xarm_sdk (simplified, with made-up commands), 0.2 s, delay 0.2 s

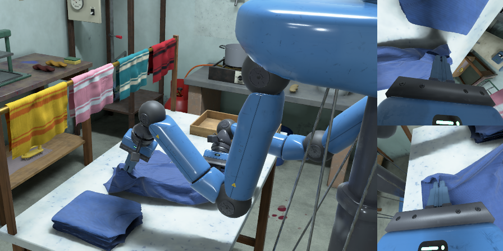R 321 256 51, -68 43 -59, 55 84 -3, 3. L 351 508 130, 35 25 -90, 39 84 38, 3. Base. Camera -790 598 759, 90 -21 -39, -21 -98 5
right.set_servo_cartesian([320.9, 256.4, 51.4, -177.5, -53.7, 144.7])
right.set_gripper_position(29)
left.set_servo_cartesian([351.1, 507.9, 129.9, 156.9, 11.1, 150.6])
left.set_gripper_position(27)
base.move(0.0, 0.0, 0.0)

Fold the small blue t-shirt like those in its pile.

right.set_servo_cartesian([321.0, 257.5, 51.1, -177.4, -53.7, 144.6])
right.set_gripper_position(3)
left.set_servo_cartesian([382.8, 491.0, 136.7, 153.8, 4.1, 143.8])
left.set_gripper_position(3)
